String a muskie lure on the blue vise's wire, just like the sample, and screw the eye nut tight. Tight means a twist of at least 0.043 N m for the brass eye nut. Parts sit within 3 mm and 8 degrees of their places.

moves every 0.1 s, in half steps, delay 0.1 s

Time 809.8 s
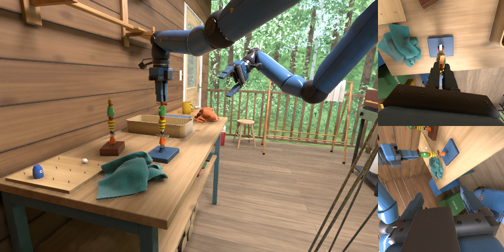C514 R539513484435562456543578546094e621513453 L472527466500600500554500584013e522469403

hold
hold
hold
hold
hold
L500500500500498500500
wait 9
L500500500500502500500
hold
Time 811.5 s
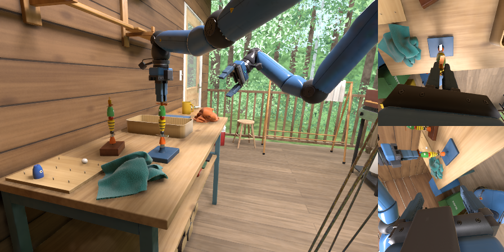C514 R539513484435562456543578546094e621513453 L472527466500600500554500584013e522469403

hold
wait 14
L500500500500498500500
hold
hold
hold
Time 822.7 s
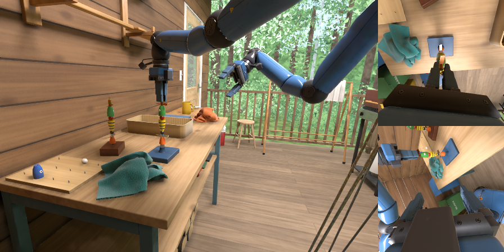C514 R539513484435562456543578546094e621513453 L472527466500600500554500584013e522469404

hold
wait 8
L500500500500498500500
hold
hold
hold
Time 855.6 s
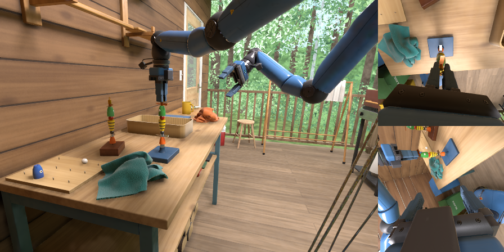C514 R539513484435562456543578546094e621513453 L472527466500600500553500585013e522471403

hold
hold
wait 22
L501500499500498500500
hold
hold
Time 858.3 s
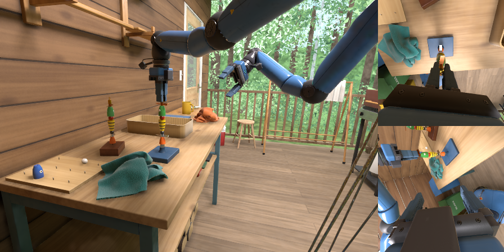C514 R539513484435562456543578546094e621513453 L472527466500600500553500585013e522471403

hold
hold
hold
L500500500500502500500
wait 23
L501500499500498500500
hold
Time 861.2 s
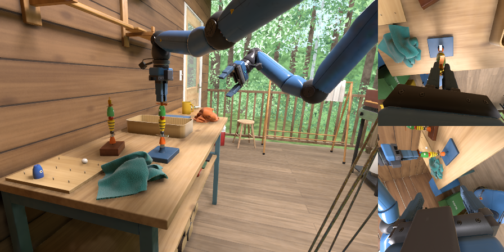C514 R539513484435562456543578546094e621513453 L472527466500600500554500584013e522470403

hold
hold
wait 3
L500500500500502500500
hold
hold
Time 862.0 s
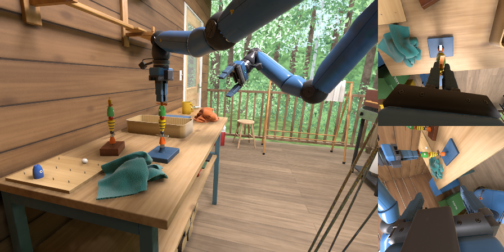C514 R539513484435562456543578546094e621513453 L472527466500600500554500584013e522470403

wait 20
L501500499500498500500
hold
hold
hold
hold
L500500500499502499500
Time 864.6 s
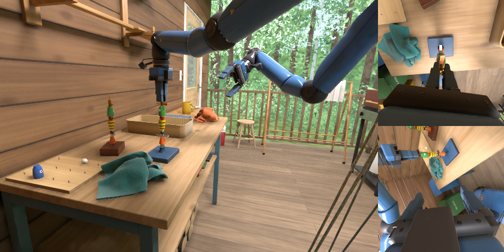C514 R539513484435562456543578546094e621513453 L472527466500600500553500585013e522471403

hold
hold
hold
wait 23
L500498500500498500500
hold
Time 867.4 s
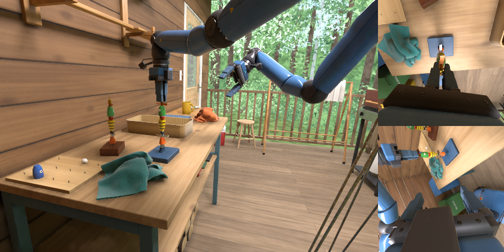C514 R539513484435562456543578546094e621513453 L472527466500600500554500584013e522469404

hold
hold
hold
L500498500501502501500
hold
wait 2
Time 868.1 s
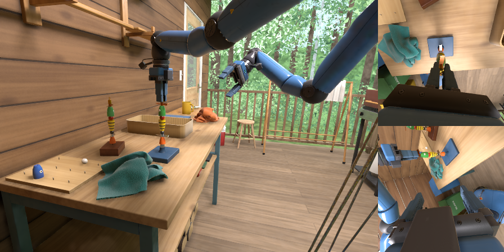C514 R539513484435562456543578546094e621513453 L472527466500600500554500584013e522470403

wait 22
L501500499500498500500
hold
hold
hold
L500500500500502500500
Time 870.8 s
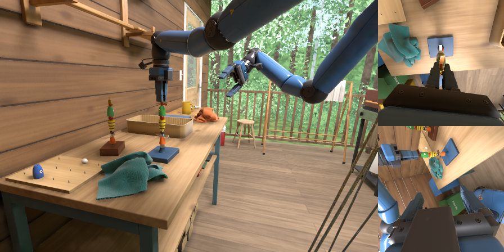C514 R539513484435562456543578546094e621513453 L472527466500600500553500585013e522470403

hold
hold
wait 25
L501500499500498500500
hold
hold
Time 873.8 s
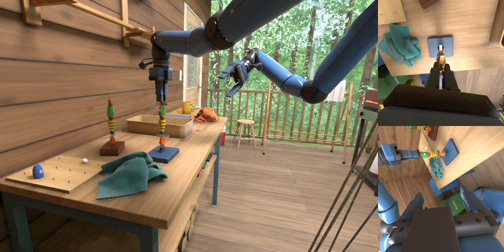C514 R539513484435562456543578546094e621513453 L472527466500600500553500585013e522470403

hold
hold
L500500500500502500500
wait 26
L501498499500498500500
hold
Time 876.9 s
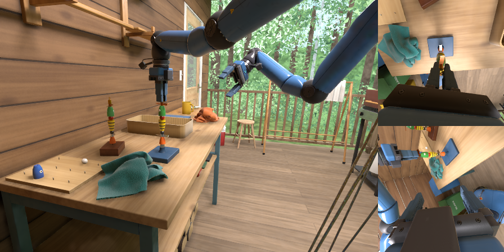C514 R539513484435562456543578546094e621513453 L472527466500600500554500584013e522470403

hold
hold
hold
hold
L500498500500502500500
hold
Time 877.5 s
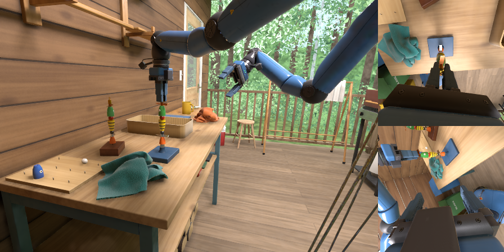C514 R539513484435562456543578546094e621513453 L472527466500600500553500585013e522471403

hold
hold
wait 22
L501500499500498500500
hold
hold
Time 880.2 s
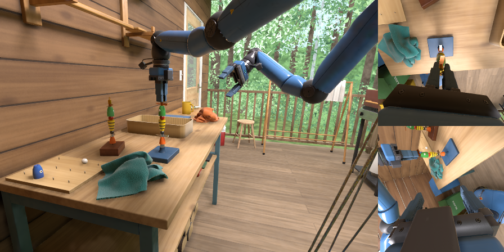C514 R539513484435562456543578546094e621513453 L472527466500600500553500585013e522470403

hold
hold
L500498500500502500500
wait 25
L501498499500498500500
hold
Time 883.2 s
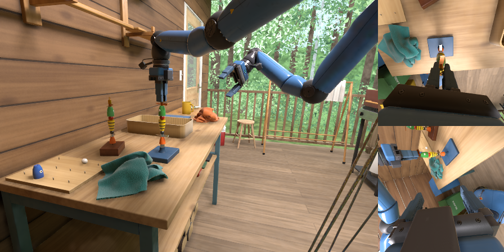C514 R539513484435562456543578546094e621513453 L472527466500600500554500584013e522470403

hold
hold
hold
L500500500500502500500
hold
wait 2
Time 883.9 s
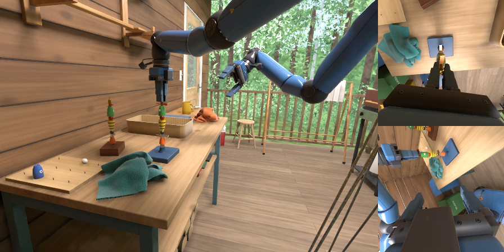C514 R539513484435562456543578546094e621513453 L472527466500600500554500584013e522470403

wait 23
L501498499500498500500
hold
hold
hold
hold
hold
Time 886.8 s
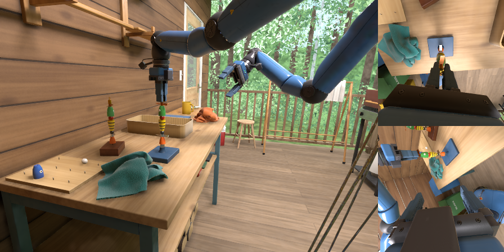C514 R539513484435562456543578546094e621513453 L472527466500600500553500585013e522471403

hold
L500498500500502500500
hold
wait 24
L501498499500498500500
hold
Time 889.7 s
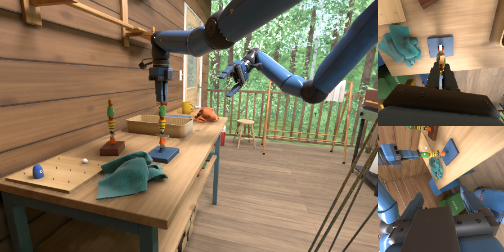C514 R539513484435562456543578546094e621513453 L472527466500600500554500584013e522470403

hold
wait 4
L500498500500502500500
hold
hold
hold
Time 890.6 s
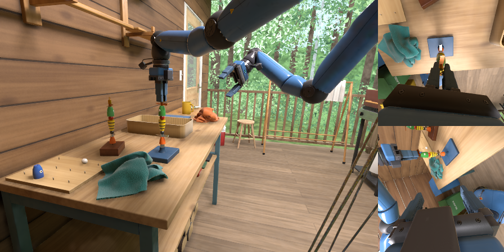C514 R539513484435562456543578546094e621513453 L472527466500600500554500584013e522470403

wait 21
L501498499500498500500
hold
hold
hold
hold
hold
hold
hold
hold
hold
L501498499500502500500
hold
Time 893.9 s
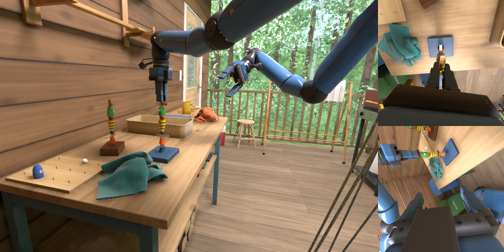C514 R539513484435562456543578546094e621513453 L472527466500600500553500585013e522470403

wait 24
L501498499500498500500
hold
hold
hold
L501498499500502500500
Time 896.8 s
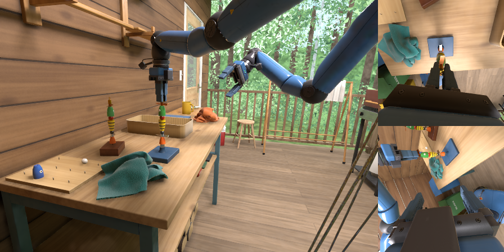C514 R539513484435562456543578546094e621513453 L472527466500600500553500585013e522470403

hold
hold
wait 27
L501498499500498500500
hold
hold
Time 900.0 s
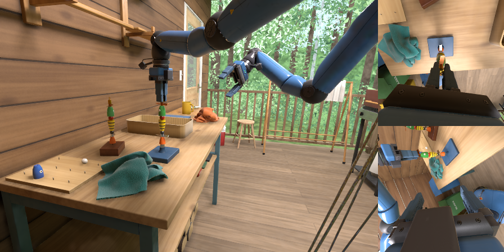C514 R539513484435562456543578546094e621513453 L472527466500600500553500585013e522470403

hold
hold
hold
L501498499500502500500
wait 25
L501498499500498500500
hold
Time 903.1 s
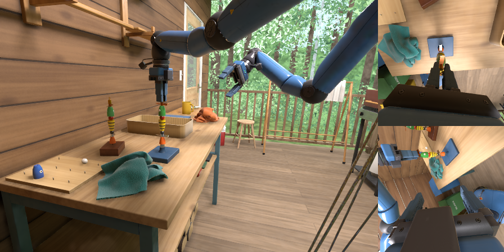C514 R539513484435562456543578546094e621513453 L472527466500600500554500584013e522470403

hold
hold
L501498499500502500500
hold
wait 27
L501498499500498500500
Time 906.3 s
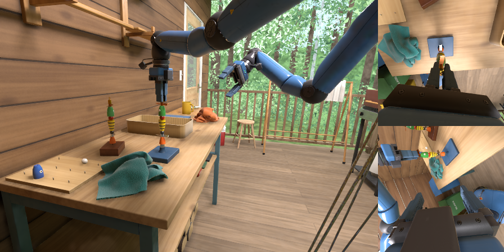C514 R539513484435562456543578546094e621513453 L472527466500600500554500584013e522470403

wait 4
L501498499500500500510
L501498499500500500509
hold
hold
hold
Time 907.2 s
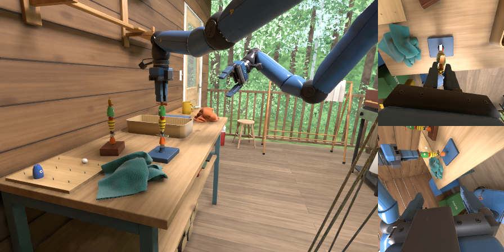C514 R539513484435562456543578546094e621513453 L472527465500600500553500585023e522470403

hold
hold
hold
L500498500500476500500
L500498500500432500500
L501498499500400500500
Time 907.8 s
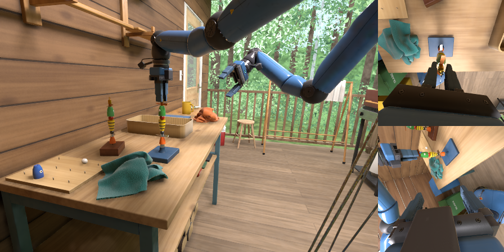C514 R539513484435562456543578546094e621513453 L472527466500600500540500591022e522470403

L501500499500392500500
L500500500500390500500
L500500500500390500500
L500498500500392500500
L501500499499392499500
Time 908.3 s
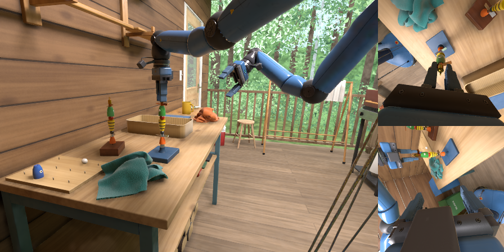C514 R539513484435562456543578546094e621513453 L472527465500600500442500582022e522470403

L501498499500390500500
L500498500500390500500
L500500500500390500500
L500498500500390500500
L501500499500392500500
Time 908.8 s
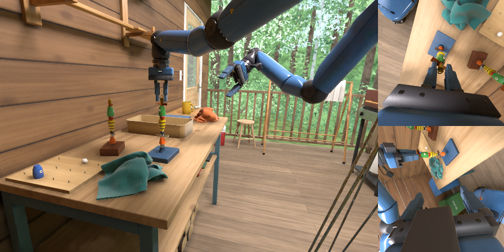C514 R539513484435562456543578546094e621513453 L472527465500600500402500481022e522470403

L501500499500392500500
L500500500500390500500
L500498500500390500500
L500498500500390500500
L501500499500390500500
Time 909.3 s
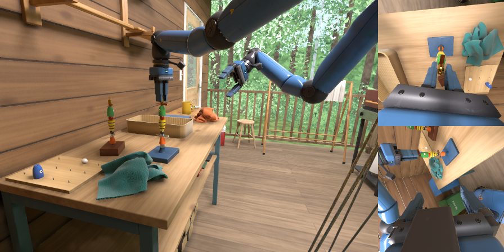C514 R539513484435562456543578546094e621513453 L472527465500600500457500410022e522470403

L500500500500390500500
L500500500500392500500
L500498500501392501500
L501500499501390501500
L501500499500390500500
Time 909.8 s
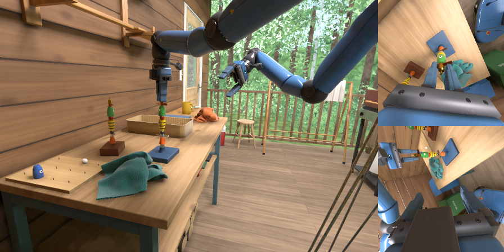C514 R539513484435562456543578546094e621513453 L472527465499600500556500417022e522470403

L500498500500390500500
L500498500500392500500
L500498500500392500500
L500500500500402500487
L501500499500424500500
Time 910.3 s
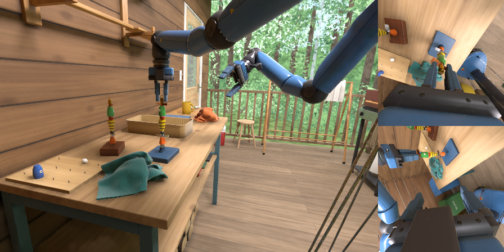C514 R539513484435562456543578546094e621513453 L472527466500600500600500506022e522470403

L501500499500452500500
L500498500501480501500
L500498500
L500498500500500500500
hold
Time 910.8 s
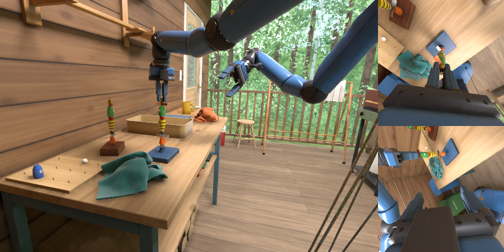C514 R539513484435562456543578546094e621513453 L472527465500600500594500535014e522471403

L500498500500500500495
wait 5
L499498501
hold
hold
hold
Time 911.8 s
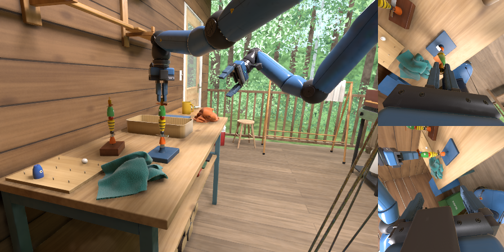C514 R539512484435562456543578546094e621513453 L472527465500600500594500535014e522470403

L499498501500544500500
L499498501500590500500
L499498501501606501500
L499498501501606501500
L499498501500608500500
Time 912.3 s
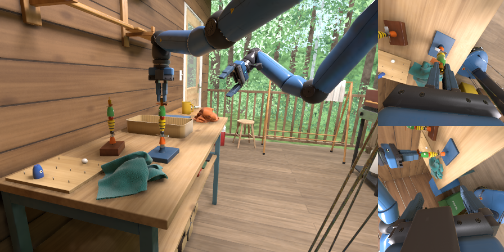C514 R539512484435562456543578546094e621513453 L472527465500600500599500483014e522470403

L499498501500608500500
L499498501500608500500
L499498501500608500500
L497498500501608501500
L497498500501608501500
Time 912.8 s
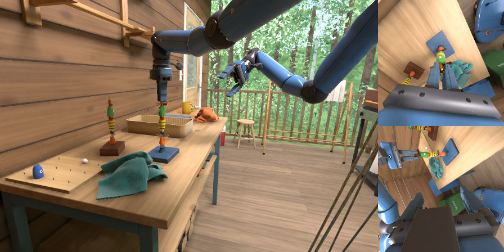C514 R539512484435562456543578546094e621513453 L472527466500600500538500408014e522470403

L499500501500608500500
L499500501500606500500
L500500500500606500500
L501500501500606500500
L501500499500606500500
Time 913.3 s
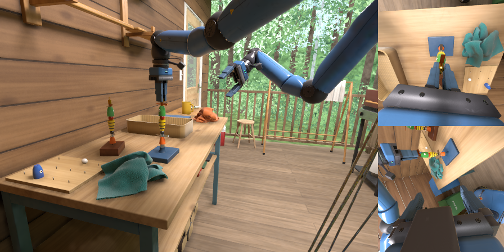C514 R539513484435562456543578546094e621513453 L471527466500600501442500419014e522470403

L501498499500608500500
L501500499500608500500
L500500500500606500500
L499500499500606500500
L499498499500602500500
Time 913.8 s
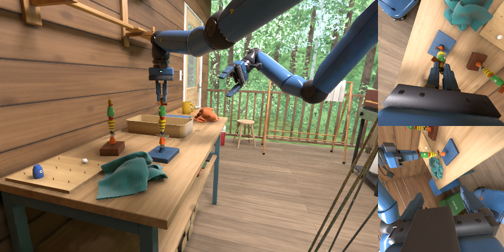C514 R539513484435562456543578546094e621513453 L472527466500600500400500507014e522470403

L499498499500584500500
L497500500500562500500
L497500500500536500500
hold
hold
